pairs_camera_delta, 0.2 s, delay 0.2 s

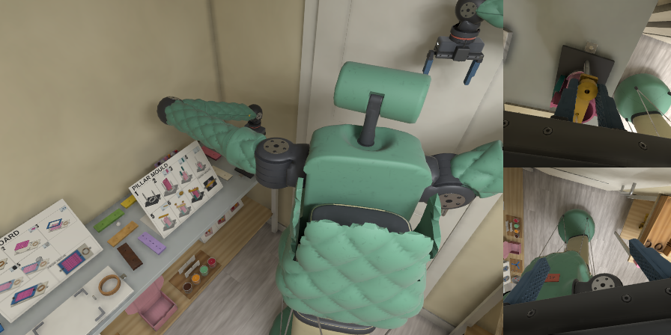R 592 -271 983, 4 73 69, 98 11 -18, 110. L 22 -132 1810, 4 73 68, 82 36 -44, 25. Base. Camera 1289, -4 -72 -69

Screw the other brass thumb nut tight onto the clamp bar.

R: position x=+0 y=+0 z=+0 | L: position x=+0 y=+0 z=+1 rotation rx=-0.1 ry=+0.4 rz=+0.2 grip=+11
